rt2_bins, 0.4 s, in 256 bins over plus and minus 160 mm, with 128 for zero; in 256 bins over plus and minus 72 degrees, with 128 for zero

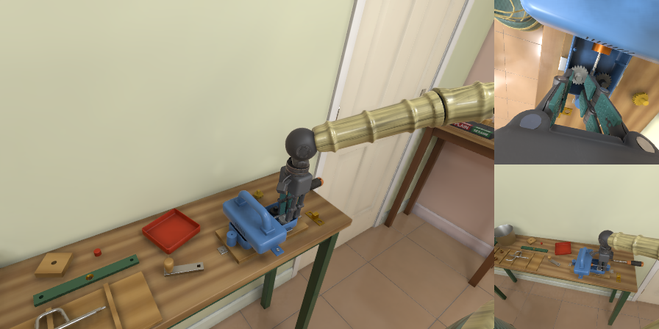R 626 -345 931, 0 -1 -100, 100 -5 0, 22. Base. Camera 191 196 1514, 65 -54 -53, -60 -80 7

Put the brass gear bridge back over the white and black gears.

0 126 119 145 128 128 128 204 128 128 128
